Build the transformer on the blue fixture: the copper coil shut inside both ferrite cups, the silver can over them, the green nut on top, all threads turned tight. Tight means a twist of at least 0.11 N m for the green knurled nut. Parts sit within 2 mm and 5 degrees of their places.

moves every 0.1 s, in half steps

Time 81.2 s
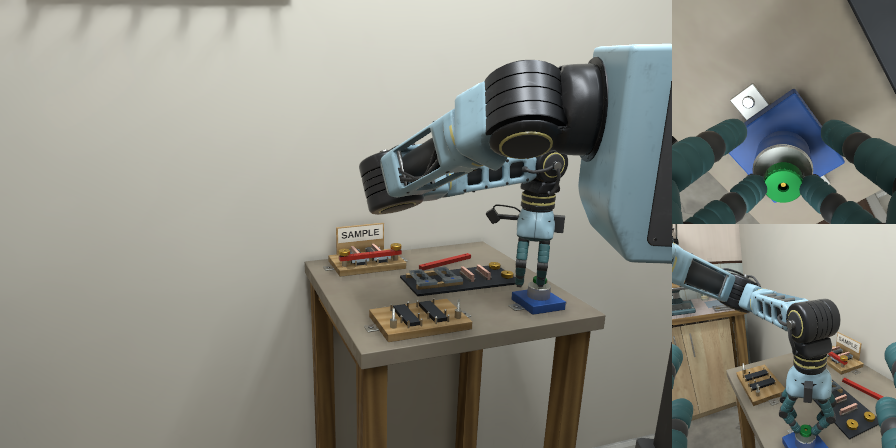C517 R645539471403507522522500597112t519434631i519566631m481566631r481434631e726560392 L593603494499600499546501589042t519529631i519471631m481482630r481517630e522550466

L512498515500648498500
L515498514500648498500
L519498510500648498500
L522498504500648498500
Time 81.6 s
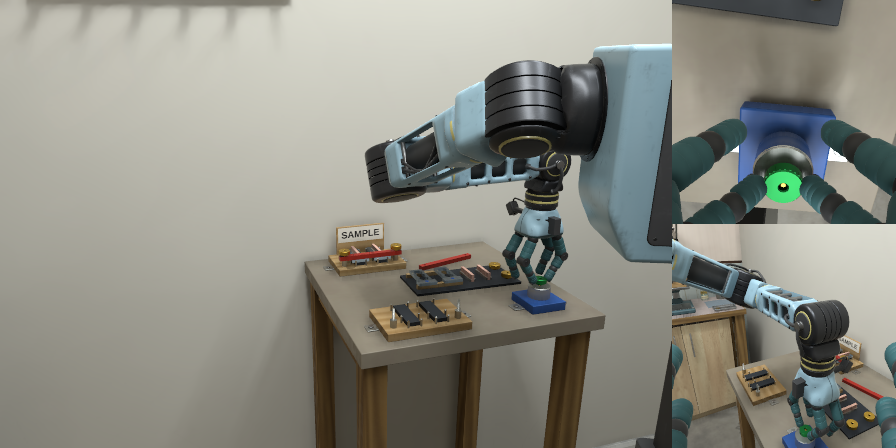C517 R645539471403507522522500597112t519434631i519566631m481566631r481434631e726560392 L596603497500600500597501524042t519529631i519471631m481482630r481517630e524547470

L522498500500648498500
L521498496500650498500
L519498492500650498500
L518498486500650500500
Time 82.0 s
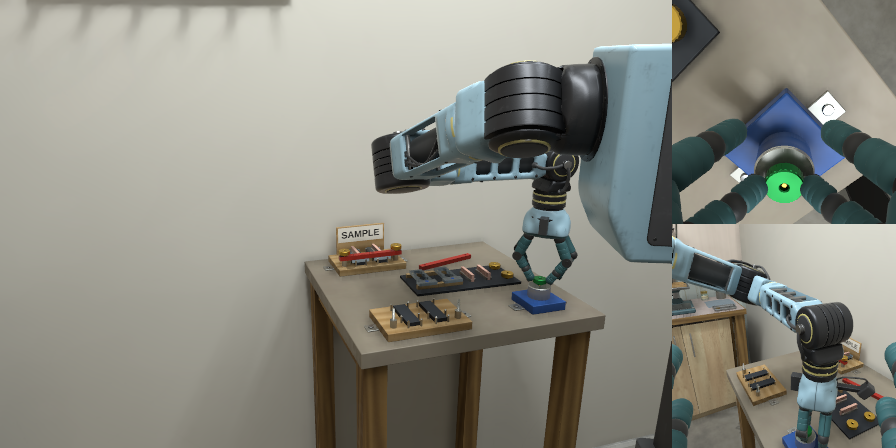C517 R645539471403507522522500597112t519434631i519566631m481566631r481434631e726560392 L599603496500600500582500443042t519529631i519471631m481483630r481518630e526544473

L516498484500648500500
L512498479500648498500
L506500477500648498500
L502498476500650498500
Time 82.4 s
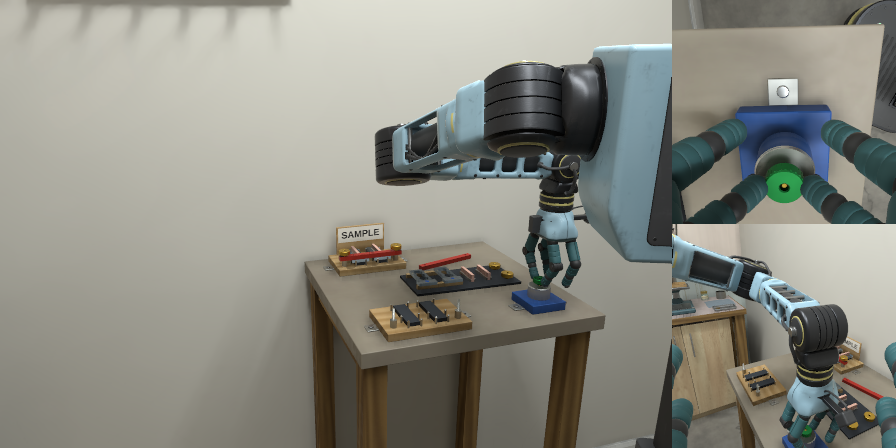C517 R645539471403507522522500598112t519434631i519566631m481566631r481434631e726560392 L601603493500600500512500401042t519529631i519471631m481483630r481518630e527541474

L496498477500650500500
L492498477500650500500
L488500479498648500500
L486498482498640500500
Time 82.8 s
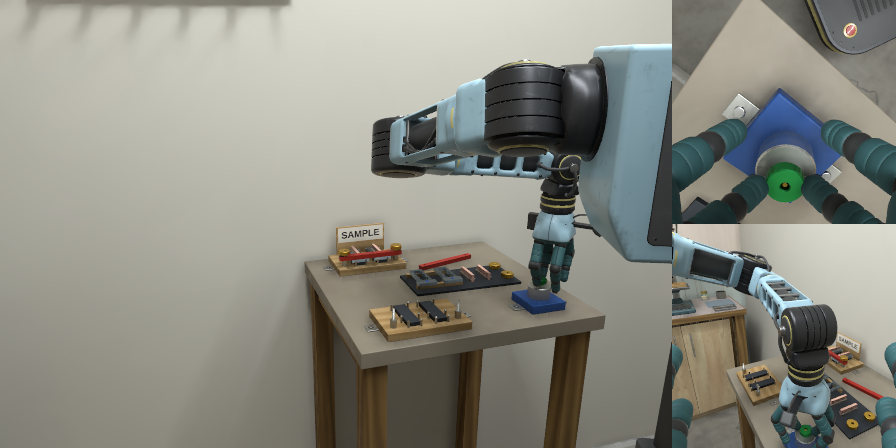C517 R645539471403507522522500598112t519434631i519566631m481566631r481434631e726560392 L600603490500600500433500425042t519529631i519471631m481483630r481518630e526538475

L487500487500602502500
hold
hold
L498498498
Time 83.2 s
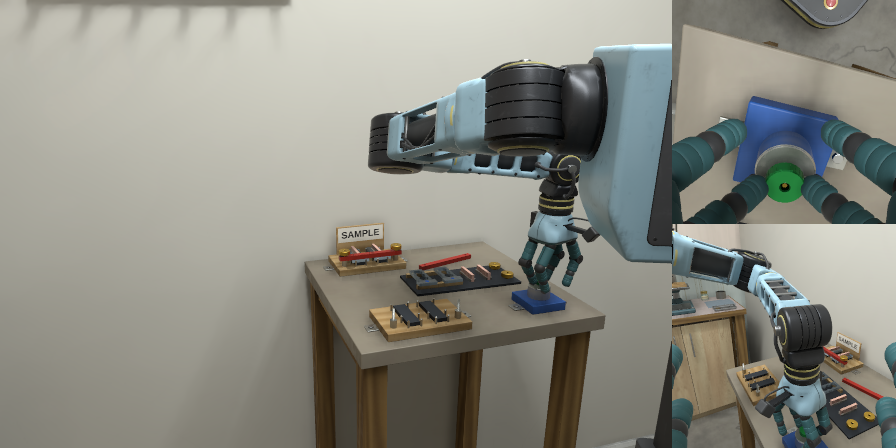C517 R645539471403507522522500597112t519434631i519566631m481566631r481434631e726560392 L599603489500600500412500452042t519529631i519471631m481483630r481518630e525536475

L498498498498502500500
hold
hold
hold
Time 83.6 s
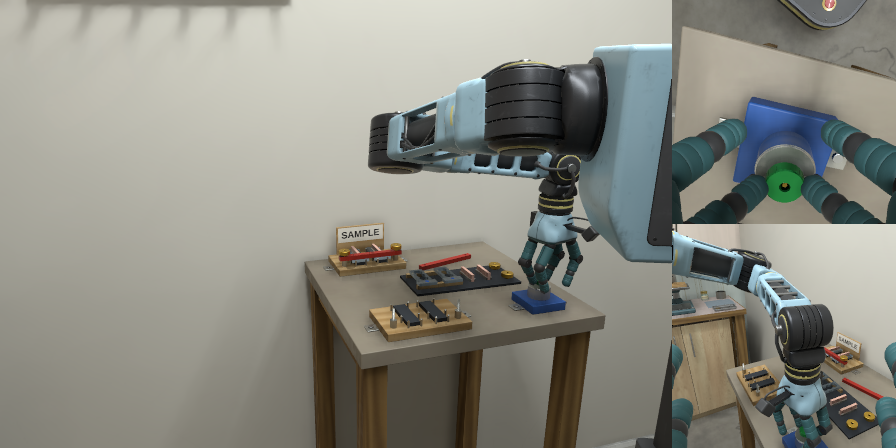C517 R645539471403507522522500597112t519434631i519566631m481566631r481434631e726560392 L599603489500600499412500453042t519529631i519471631m481483630r481518630e525536475

L500498498500496500500m500506498r500493498
L500498498502490500500m500499500r500499500
L504498500502470500500t500502500i500498500m500498500r500502500
L506500503500446500500t500504500i500496500m500496500r500504500
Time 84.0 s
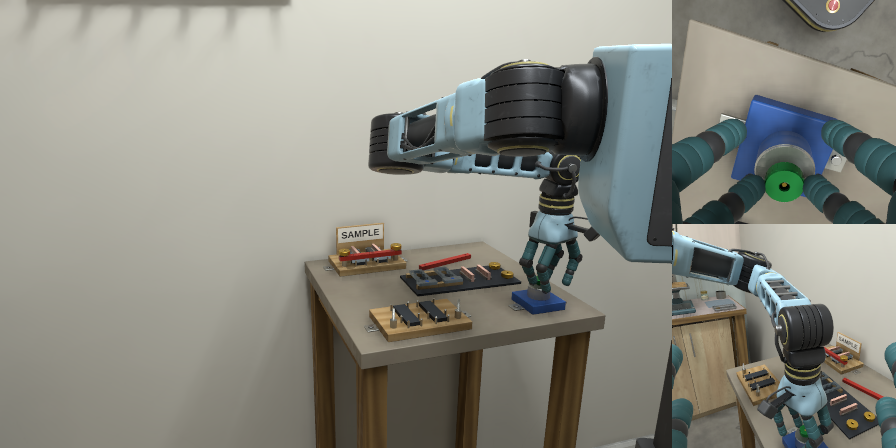C517 R645539471403507522522500598112t519434631i519566631m481566631r481434631e726560392 L599603489500600500417500444043t519529631i519470631m481481630r481520630e525536475

L509500509500412500500t500502500i500498500
L511500513500384500500m500498500
L508498517502366500500m500492501r500507500
L504500519502358500500i500501500m500492501r500507501
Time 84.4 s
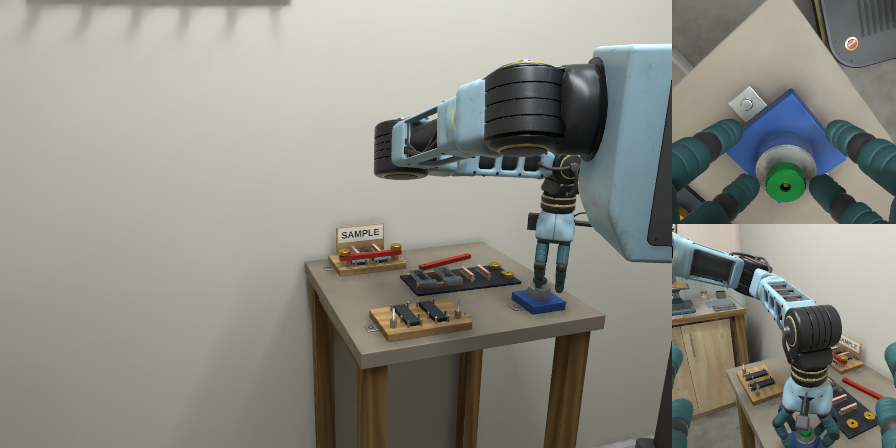C517 R645539471403507522522500597112t519434631i519566631m481566631r481434631e726560392 L601603491500600500467500406046t519531631i519469631m481475630r481525630e527539475

L502500520502354500500m500493501r500506501
L498500520500354500500r500504501
L492498519500354500500m500498500r500502500
L488498517502354500500
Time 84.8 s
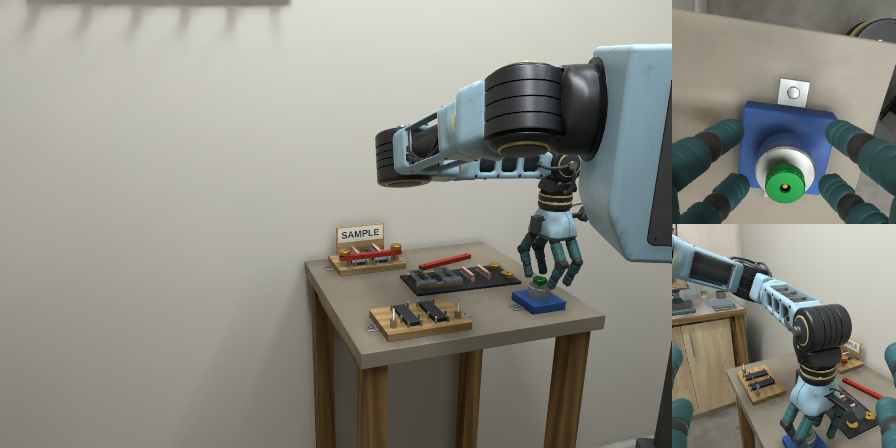C517 R645539471403507522522500597112t519434631i519566631m481566631r481434631e726560392 L601603495500600499548499412046t519531631i519469631m481470631r481530631e527542474

L484500514502352500500m500499500r500501500
L481500510502352500500
L479500508502352500500
L477500504500354500500
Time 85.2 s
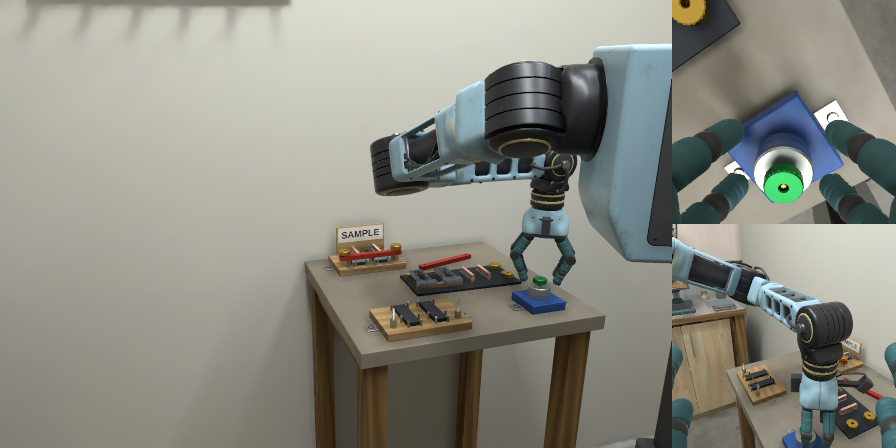C517 R645539471403507522522500598112t519434631i519566631m481566631r481434631e726560392 L598603497500600500597500477046t519531631i519469631m481470631r481530631e526544472

L476498500500354500500
L477498494500354500500
L479498488500354502500
L481500486500354502500
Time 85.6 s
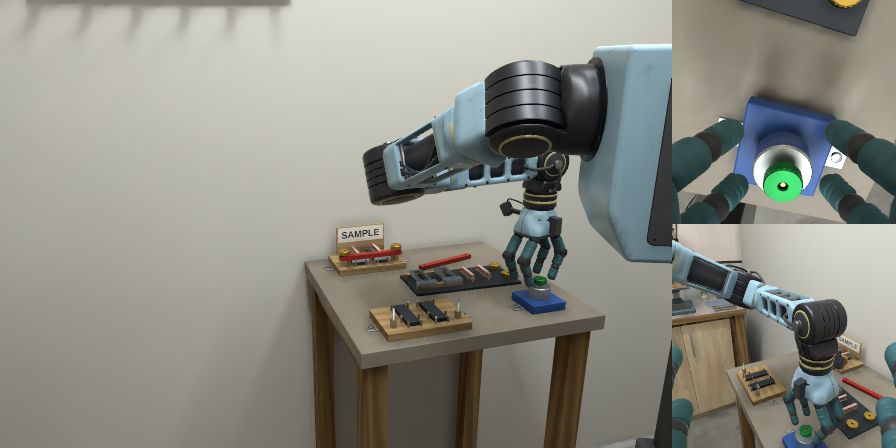C517 R645539471403507522522500598112t519434631i519566631m481566631r481434631e726560392 L594603496500600500582500557046t519531631i519469631m481470631r481530631e523547469

L484500482500354502500
L488500481500352500500
L492500477500352500500
L496500477500352500500
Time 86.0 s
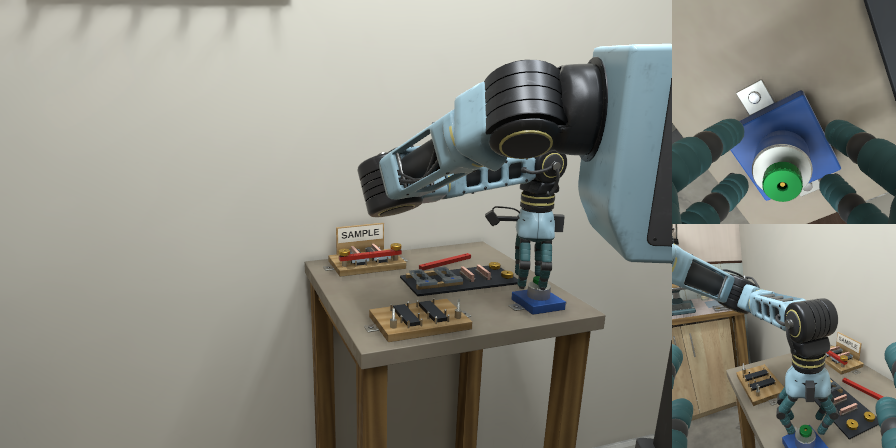C517 R645539471403507522522500598112t519434631i519566631m481566631r481434631e726560392 L592603493500600500513500599046t519531631i519469631m481470631r481530631e521551465

L500500476500354502500
L504500476500354502500
L510500479500354502500
L514498481500352500500
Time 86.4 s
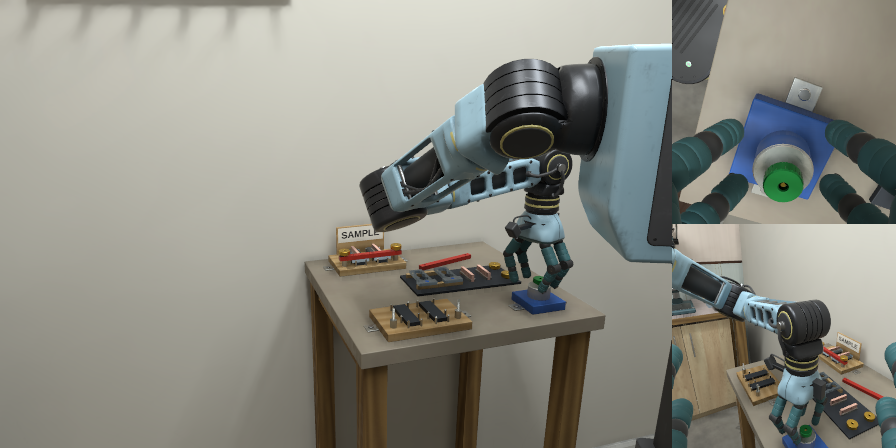C517 R645539471403507522522500598112t519434631i519566631m481566631r481434631e726560392 L593603490500600500435500576046t519531631i519469631m481470631r481530631e522556462

L518498486500352500500
L517500488500360500500
L513500491500400500500
hold
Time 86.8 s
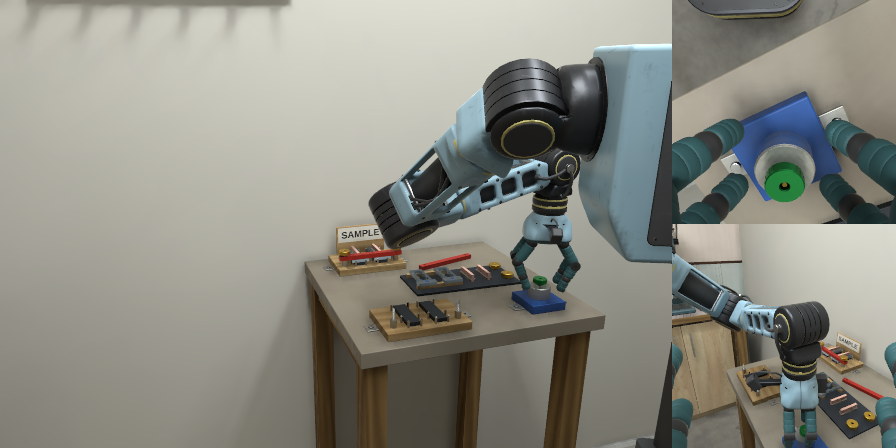C517 R645539471403507522522500598112t519434631i519566631m481566631r481434631e726560392 L596603488500600500401500516046t519531631i519469631m481470631r481530631e526562460

L502500498500478500500
L498500498
hold
hold
hold
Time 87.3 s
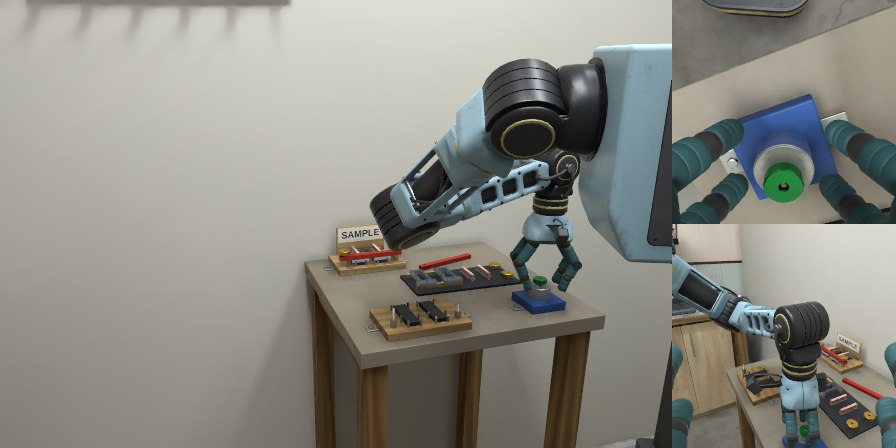C517 R645539471403507522522500598112t519434631i519566631m481566631r481434631e726560392 L596603488500600500401500510046t519531631i519469631m481470631r481530631e527562460

Lm500508501r500492501
Lm500514497r500486497
Lm500514497r500486497
Lm500514496r500486496
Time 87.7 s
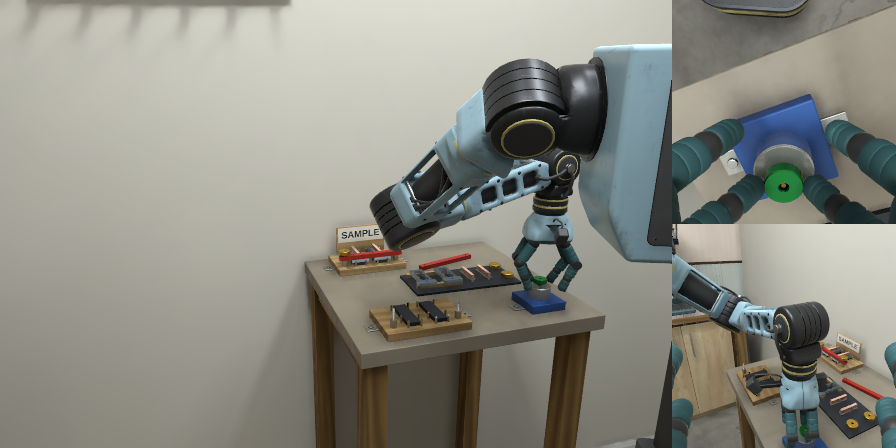C517 R645539471403507522522500598112t519434631i519566631m481566631r481434631e726560392 L596603488500600500401500510046t519531631i519469631m481481629r481519630e527562460

Lm500513495r500486495
Lm500513495
Lm500513495r500487495
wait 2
L496498500500520500500
L494498499500544500500
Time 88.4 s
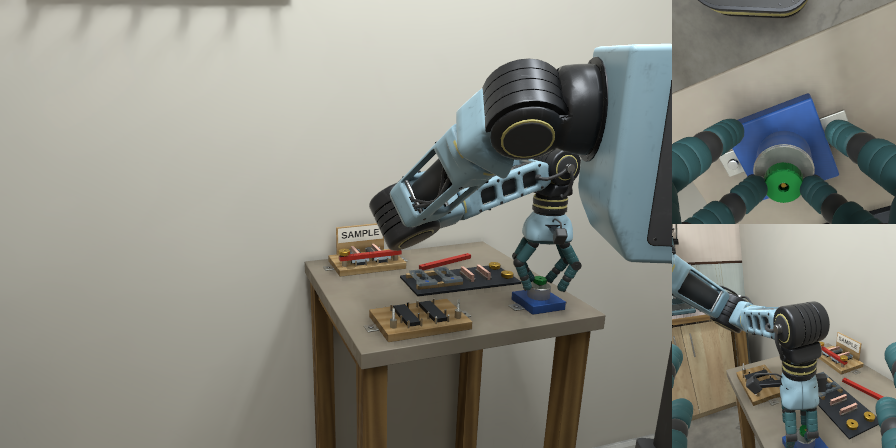C517 R645539471403507522522500598112t519434631i519566631m481566631r481434631e726560392 L596603488500600499401500516046t519531631i519469631m481482629r481518629e526562460

L488498503500582500500
L483500506500614500500
L483500510500634498500
L484498514500644498500
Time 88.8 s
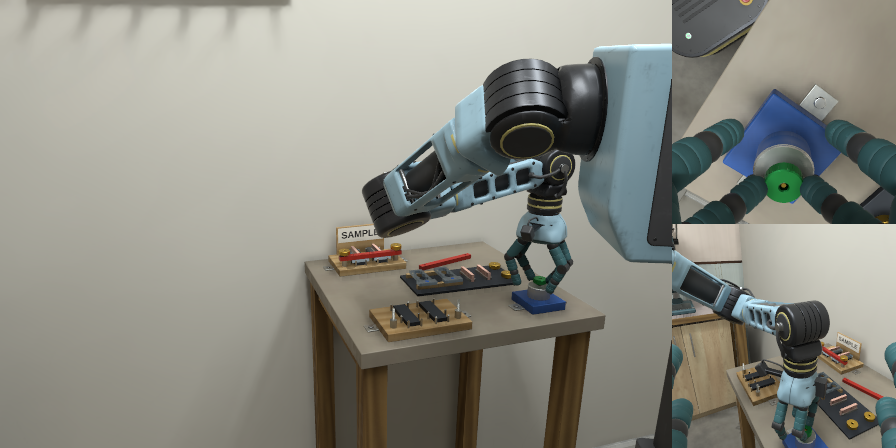C517 R645539471403507522522500598112t519434631i519566631m481566631r481434631e726560392 L594603489500600500429500571046t519531631i519469631m481482629r481518629e523558462

L486498519500648500500
L490498519500648500500
L496500522500648500500
L500500522500648500500
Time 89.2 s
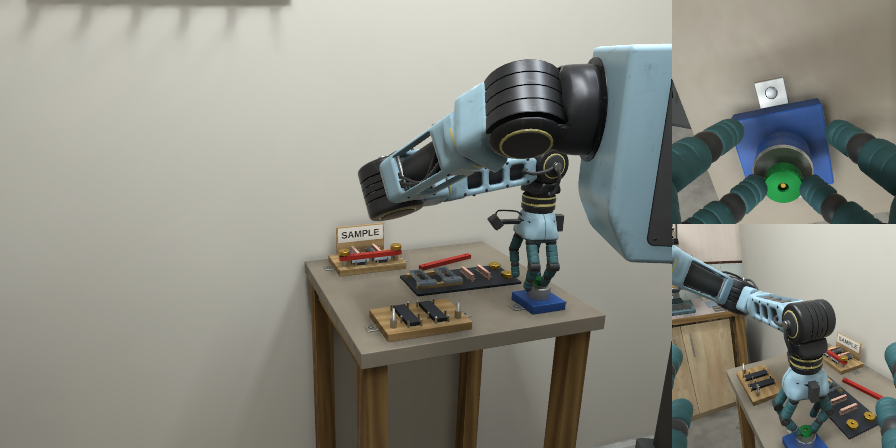C517 R645539471403507522522500597112t519434631i519566631m481566631r481434631e726560392 L592603493500600499506501600046t519531631i519469631m481482629r481517629e521552465

L506498521500650498500
L510498519500650498500
L514498516500650498500
L517500512502648498500
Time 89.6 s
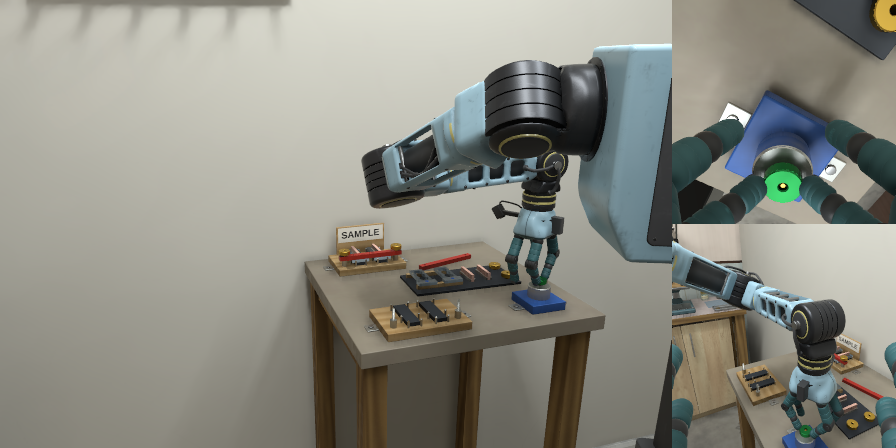C517 R645539471403507522522500597112t519434631i519566631m481566631r481434631e726560392 L594603496500600499579501561046t519531631i519469631m481482629r481517629e523548468

L519498508502648498500
L520498504500650498500
L522498500500650500500
L521500494500650500500
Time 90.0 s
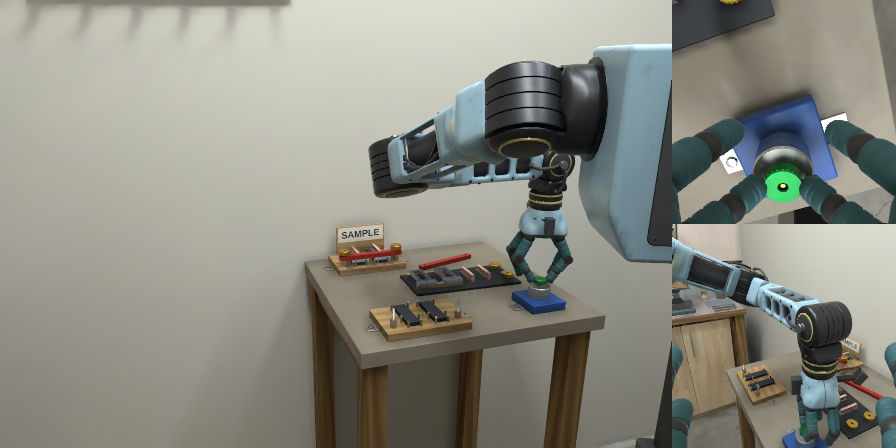C517 R645539471403507522522500597112t519434631i519566631m481566631r481434631e726560392 L598603497500600500598500481046t519531631i519469631m481482629r481517629e525545471

L519500490500648500500
L518500486500648498500
L514498483500648498500
L510498481500650498500
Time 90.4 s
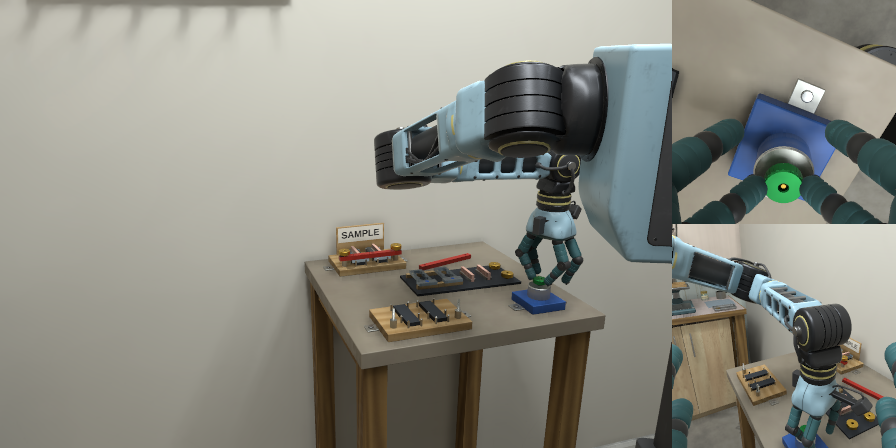C517 R645539471403507522522500598112t519434631i519566631m481566631r481434631e726560392 L601603495500600500551500414046t519531631i519469631m481482629r481517629e527542474

L506500479500650500500
L502500478500650500500
L496500477498648500500
L492498477498648500500
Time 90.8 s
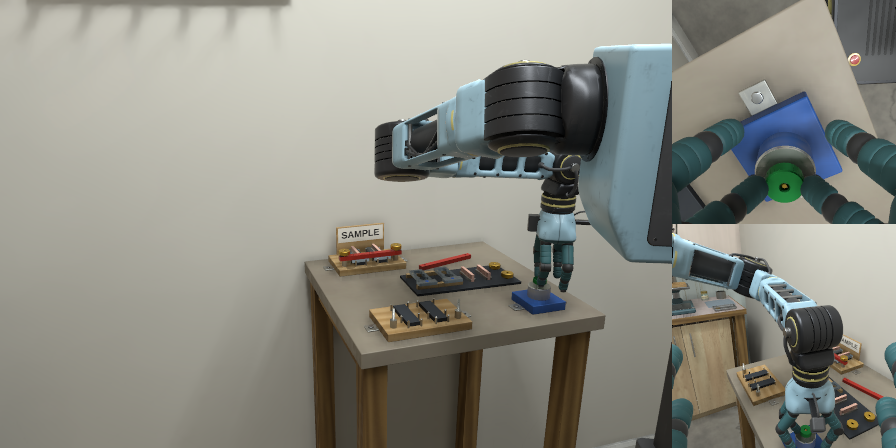C517 R645539471403507522522500598112t519434631i519566631m481566631r481434631e726560392 L601603491500600500469500405046t519531631i519469631m481483629r481518629e527539475

L488498479498648500500
L486498482500642500500
L487500489500602500500
L493500493500558500500
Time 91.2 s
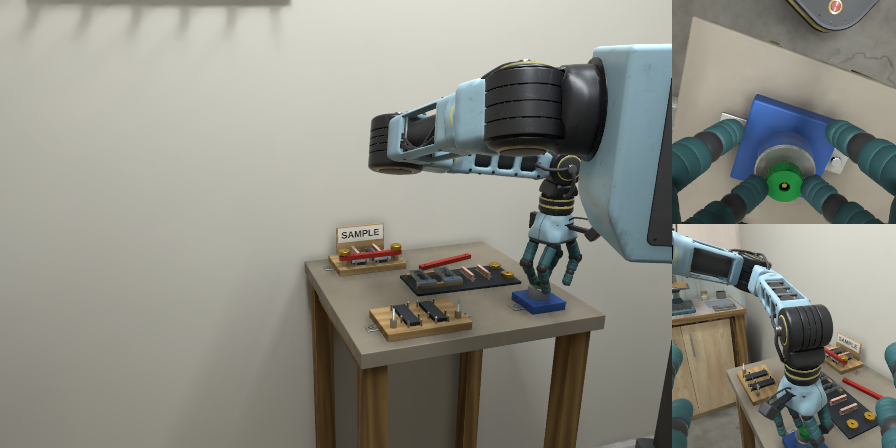C517 R645539471403507522522500598112t519434631i519566631m481566631r481434631e726560392 L599603489500600500414500449046t519531631i519469631m481483629r481518629e525536475

hold
hold
hold
hold
L500498498500496500500m500506498r500493498
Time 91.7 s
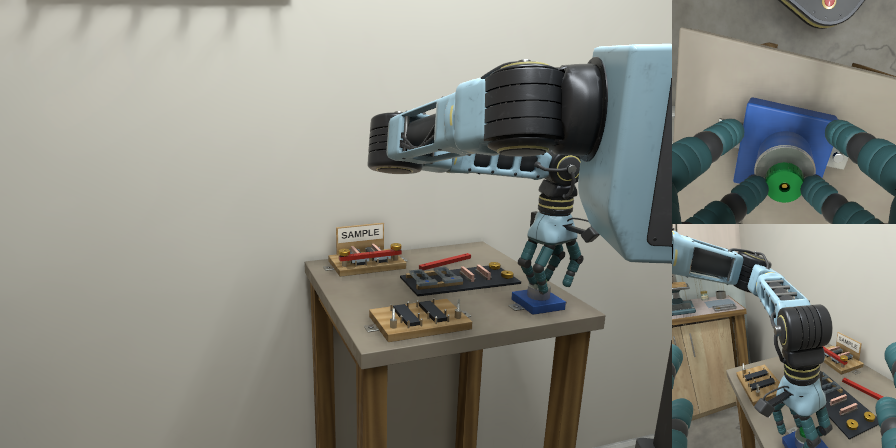C517 R645539471403507522522500598112t519434631i519566631m481566631r481434631e726560392 L599603488500600500411500454046t519531631i519469631m481483629r481518629e525536475

L500498500500488500500m500501500r500501500
L504496500500470500500t500502500i500498500m500498500r500502500
L506494503500446500500t500504500i500496500m500496500r500504500
L509488507500410500500t500501500i500498500
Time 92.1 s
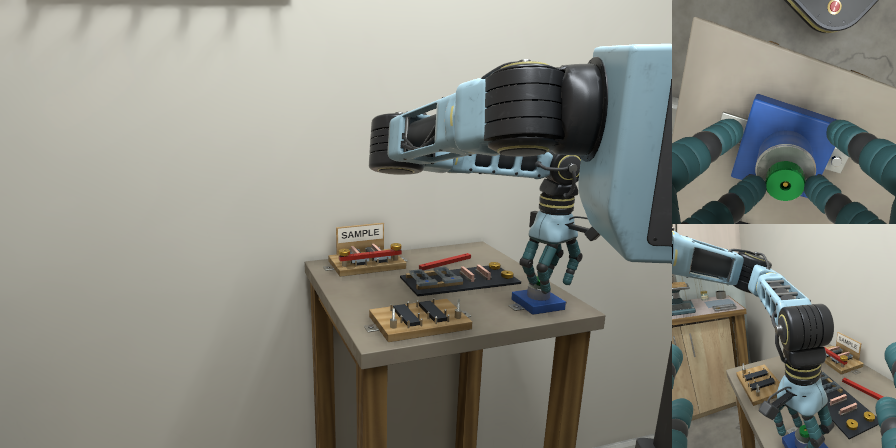C517 R645539471403507522522500597112t519434631i519566631m481566631r481434631e726560392 L599603489500600500419500442049t519533631i519468631m481481629r481521630e525536475

L511484513500378500500m500496500r500503500
L508482517500358500500m500491501r500508501
L504484521500348500500m500490502r500509501
L500490522502344500500
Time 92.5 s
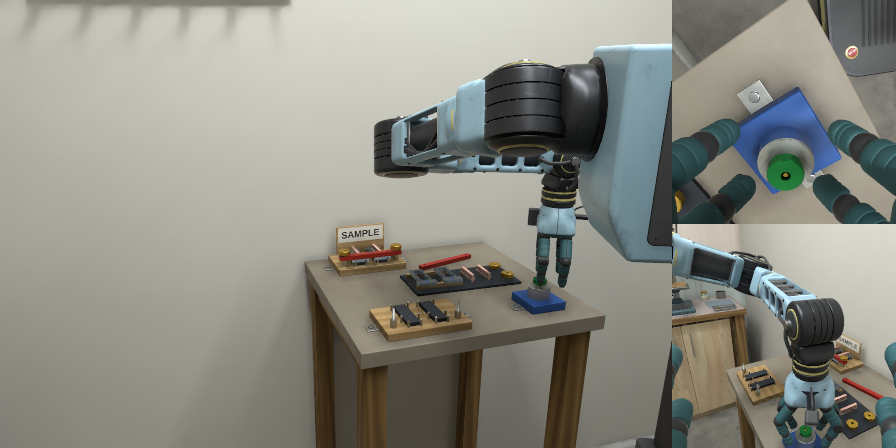C517 R645539471403507522522500597112t519434631i519566631m481566631r481434631e726560392 L601600492500600499479499402049t519533631i519467631m481473630r481528630e527538475

L496494522502344500500m500495501
L492498519502344500500r500503500
L486498517500344500500m500498500
L482498514502342500500
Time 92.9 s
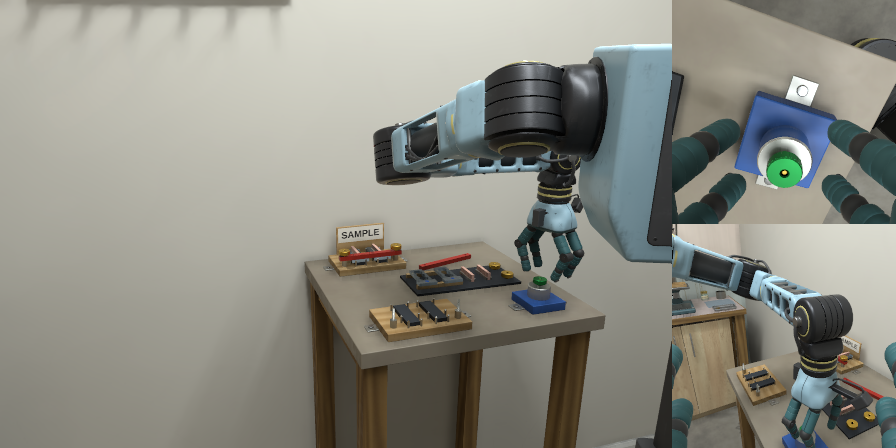C517 R645539471403507522522500598112t519434631i519566631m481566631r481434631e726560392 L600600495500600500563500422049t519533631i519467631m481468631r481532631e527541474

L479500512502342500500
L477500506500344500500
L476500501500344500500
L474500495500344500500
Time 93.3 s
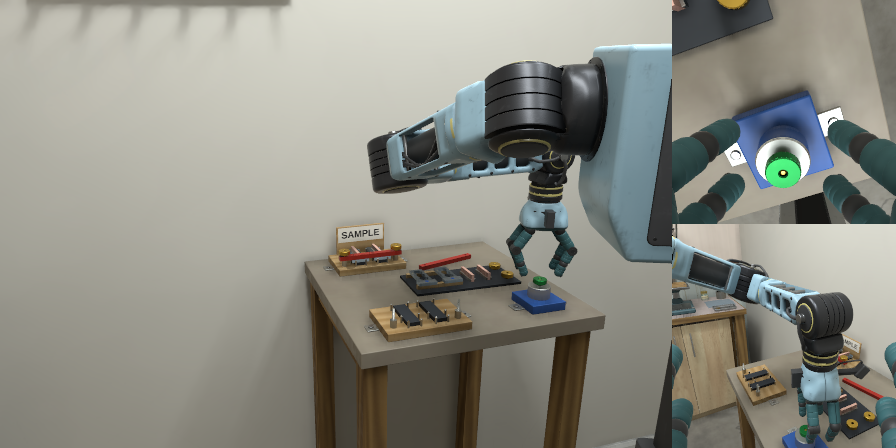C517 R645539471403507522522500598112t519434631i519566631m481566631r481434631e726560392 L597600497500600500600500501049t519532631i519467631m481468631r481532631e524544472

L477498490500344502500
L480498484500344502500
L482500482500344502500
L486500478500344502500
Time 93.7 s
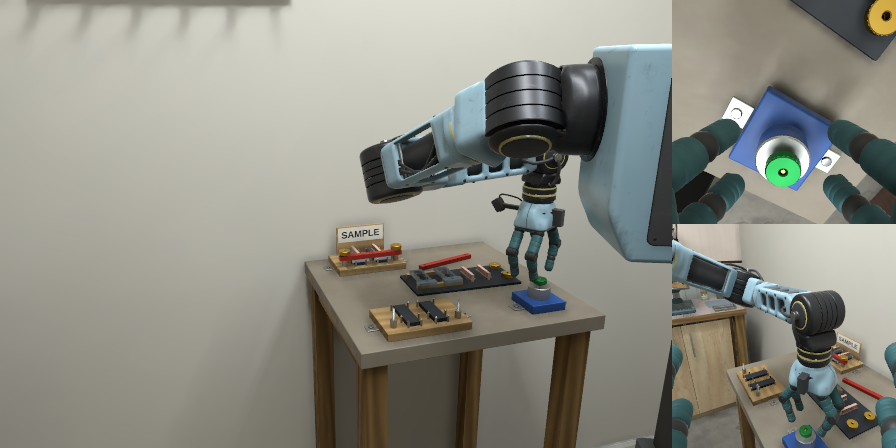C517 R645539471403507522522500598112t519434631i519566631m481566631r481434631e726560392 L593600495500600500562500578049t519532631i519467631m481468631r481533631e522547468

L492500477500342500500
L497500476500342500500
L503500474500342500500
L506500477500344502500
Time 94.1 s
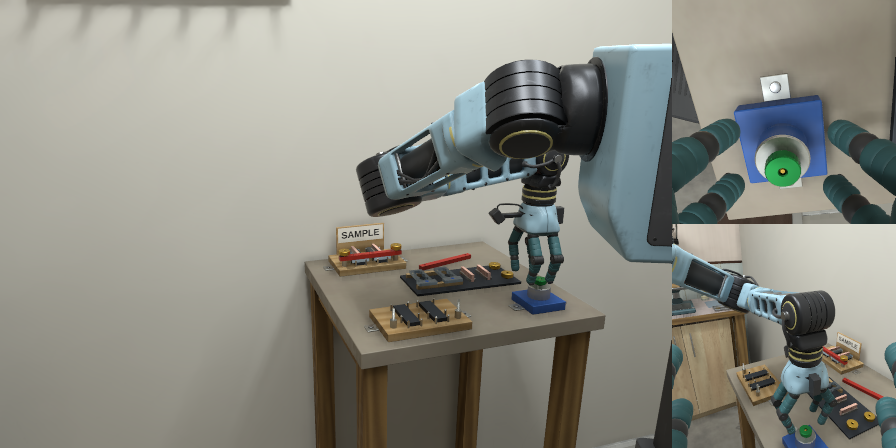C517 R645539471403507522522500598112t519434631i519566631m481566631r481434631e726560392 L592600491500600500478500598049t519532631i519467631m481468631r481533631e521551465

L512498479500344502500
L516500482500344500500
L518500486500352500500e523530490
L513500489500392500500
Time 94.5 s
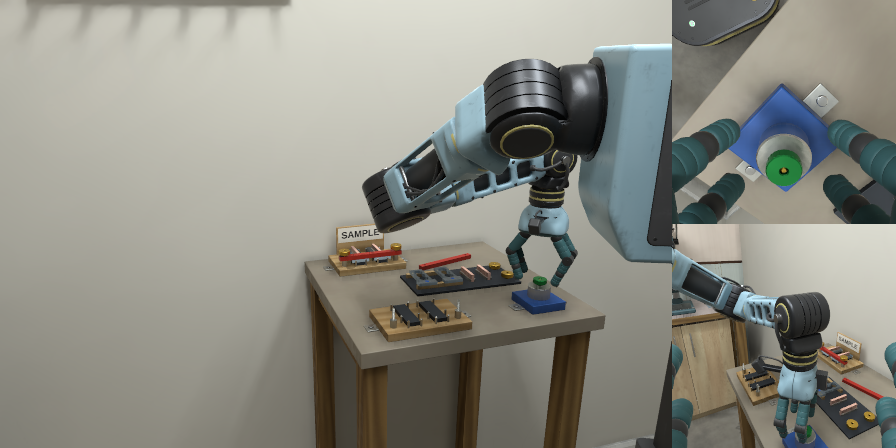C517 R645539471403507522522500598112t519434631i519566631m481566631r481434631e726560392 L595600489500600500411500545049t519532631i519467631m481468631r481533631e524557463

hold
L502500496500476500500
hold
hold
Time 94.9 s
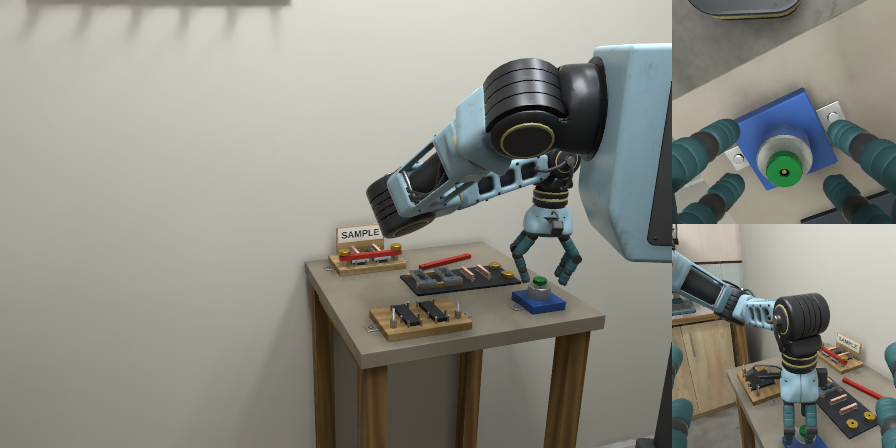C517 R645539471403507522522500598112t519434631i519566631m481566631r481434631e726560392 L596600488500600500402500520049t519532631i519467631m481468631r481533631e525558462

L498498498
hold
Lm500508501r500492501
Lm500507501r500493502
Lm500508501r500493502
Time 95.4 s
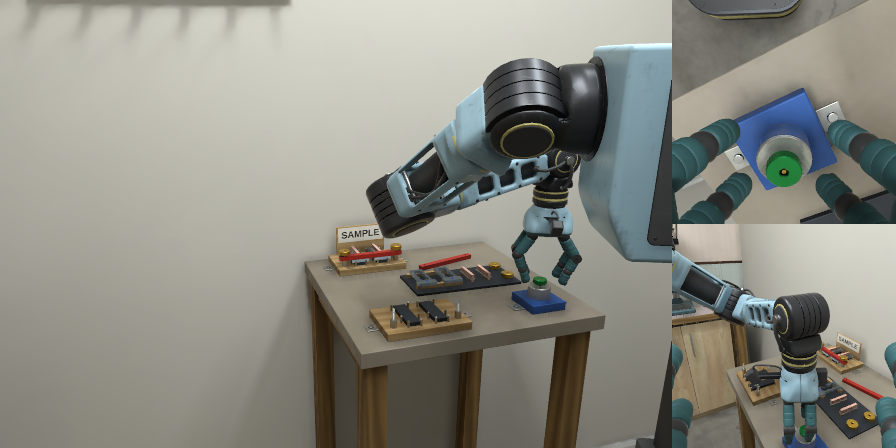C517 R645539471403507522522500598112t519434631i519566631m481566631r481434631e726560392 L596600488500600500402500520049t519532631i519467631m481473632r481527632e525558462

Lm500509500r500492500
Lm500509500r500490500
Lm500509499r500490499
Lm500508499r500491499
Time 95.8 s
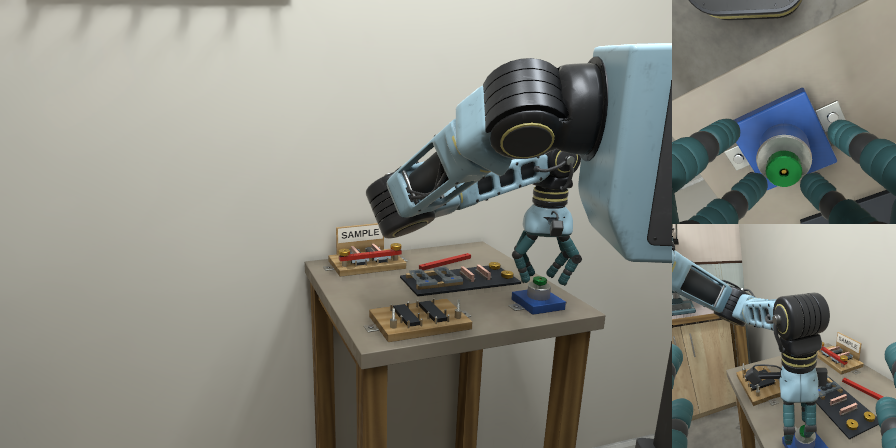C517 R645539471403507522522500598112t519434631i519566631m481566631r481434631e726560392 L596600488500600500402500520049t519532631i519467631m481483632r481517632e525558462

hold
hold
hold
L498508498500502500500
L498516498500506500500
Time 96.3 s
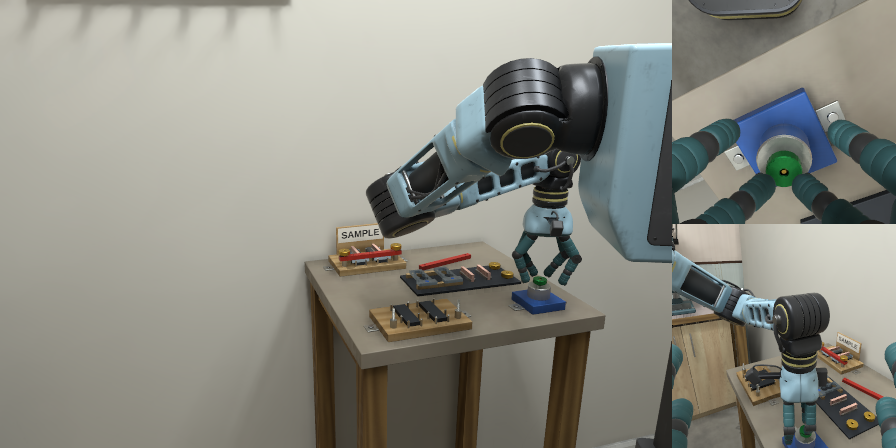C517 R645539471403507522522500598112t519434631i519566631m481566631r481434631e726560392 L596600488500600500402500520049t519532631i519467631m481487631r481513631e525558462

L498518500500516500500
L496516500500528500500
L492514501500548500500
L490514503500568500500m500501501r500499501
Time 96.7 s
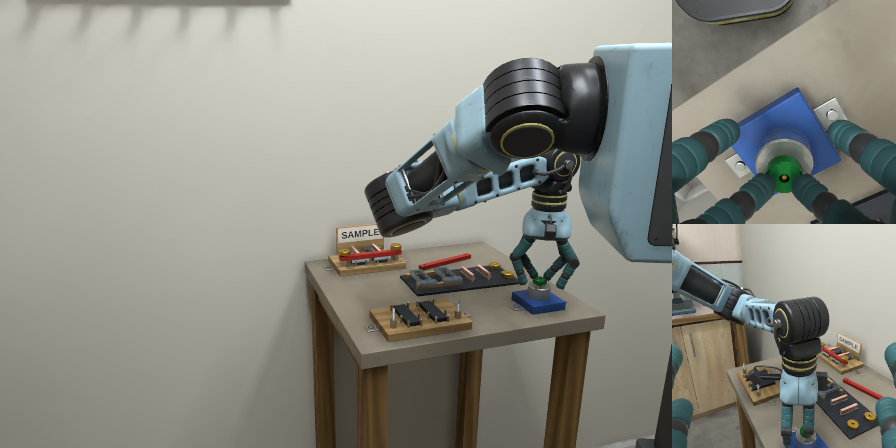C517 R645539470403507522522500598112t519434631i519566631m481566631r481434631e726560392 L595601488500600501406500534049t519532631i519467631m481487631r481513630e524557462

L487512507498598500500r500499502
L485512510498622500500r500497502
L484514516498638502500m500501501r500496501
L488514519498644502500r500497501
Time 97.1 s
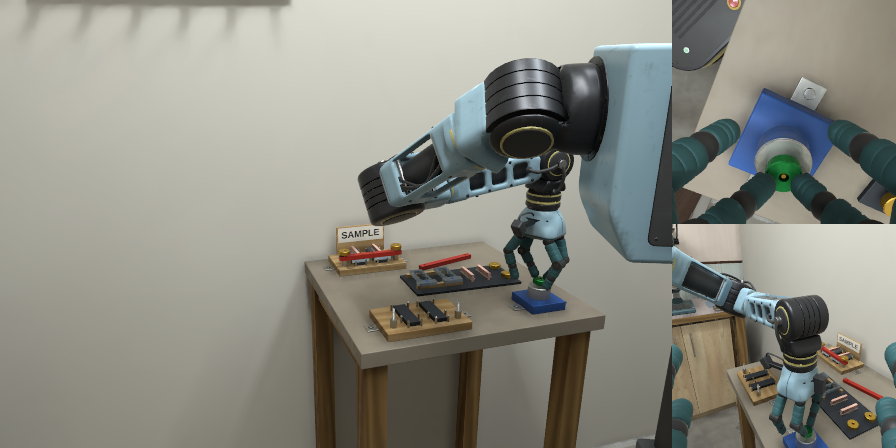C517 R645539470403507522522500598112t519434631i519566631m481566631r481434631e726560392 L593601490501600501443499582049t519532631i519467631m481487632r481512631e521553464

L494514519498646502500
L498514520498648504500m500501499r500501500
L502514520498648504500r500502499
L506514519498648504500m500502498r500503499
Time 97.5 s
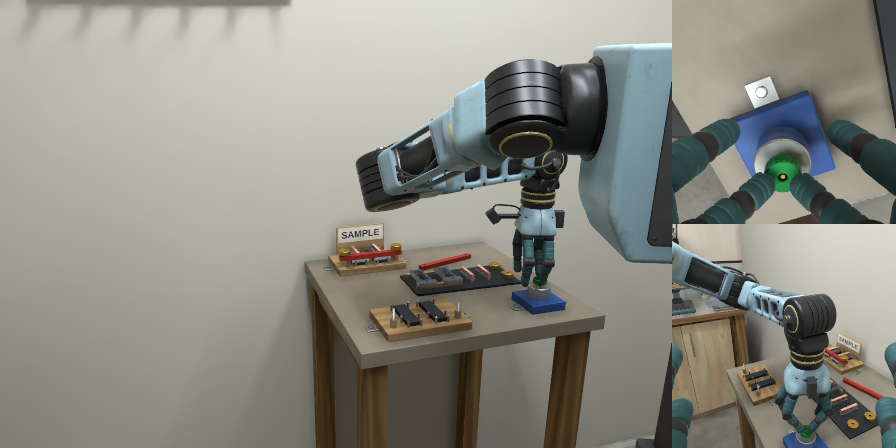C517 R645539470403507522522500597112t519434631i519566631m481566631r481434631e726560392 L592601493501600500522499598049t519532631i519467631m481487631r481512630e521548467

L510514517500648502500m500503499
L512512515500648500500r500503502
L517512512500648500500m500504501r500501502
L519512508502648500500
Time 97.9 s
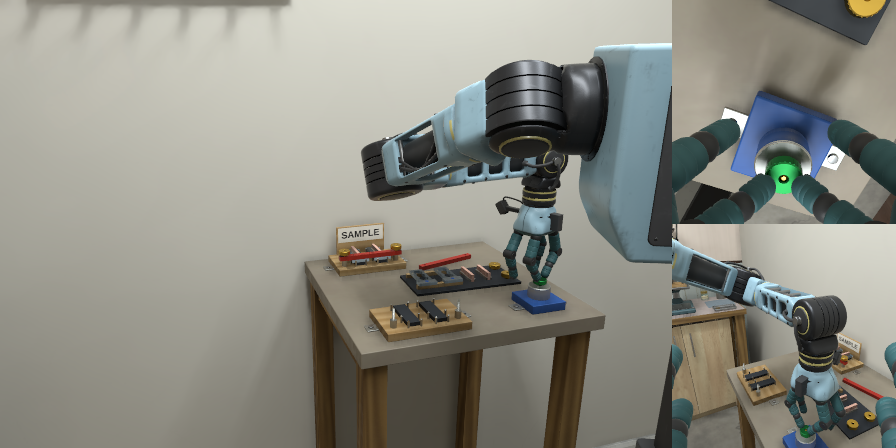C517 R645539470403507522522500597112t519434631i519566631m481566631r481434631e726560392 L595602496501600499587500549049t519532631i519467631m481487630r481513630e523545470

L520512504502648500500m500500501r500500502
L522514500502646500500m500500502r500498502
L521516496502646500500r500496501
L519518492502646500500r500496501
